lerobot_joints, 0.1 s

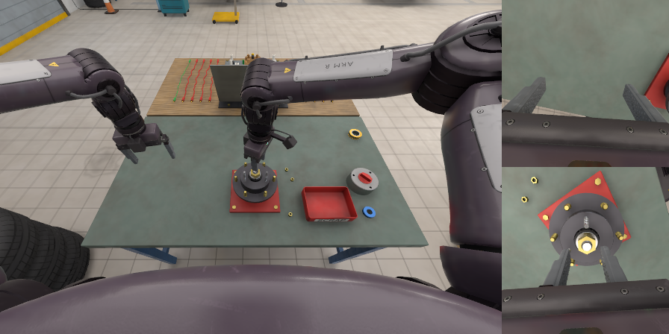R joints 109 13 -112 93 -71 17 105, 478 -23 208, 0 -1 -100, -90 44 0, 42. L joints 122 52 -131 99 -72 16 -38, 494 323 216, 0 0 -100, 18 -98 0, 110. Torso joints 785. Base. Head 0 55. Camera 129 4 685, 57 0 -82, 0 -100 0
{"right_j1.pos": 108.6, "right_j2.pos": 13.3, "right_j3.pos": -112.4, "right_j4.pos": 92.7, "right_j5.pos": -71.4, "right_j6.pos": 17.0, "right_j7.pos": 104.9, "right_grip.pos": 38, "left_j1.pos": 121.9, "left_j2.pos": 52.4, "left_j3.pos": -131.4, "left_j4.pos": 98.6, "left_j5.pos": -72.0, "left_j6.pos": 16.2, "left_j7.pos": -37.7, "left_grip.pos": 100, "t1.pos": 785.1, "forward.pos": 0.0, "left.pos": 0.0, "turn_left.pos": 0.0, "pan.pos": -0.1, "tilt.pos": 55.1}

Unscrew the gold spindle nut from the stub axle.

{"right_j1.pos": 106.4, "right_j2.pos": 10.9, "right_j3.pos": -112.3, "right_j4.pos": 89.8, "right_j5.pos": -71.3, "right_j6.pos": 16.0, "right_j7.pos": 108.0, "right_grip.pos": 38, "left_j1.pos": 121.9, "left_j2.pos": 52.3, "left_j3.pos": -131.4, "left_j4.pos": 98.6, "left_j5.pos": -72.0, "left_j6.pos": 16.2, "left_j7.pos": -37.5, "left_grip.pos": 100, "t1.pos": 785.0, "forward.pos": 0.0, "left.pos": -0.2, "turn_left.pos": 0.0, "pan.pos": 0.1, "tilt.pos": 55.1}
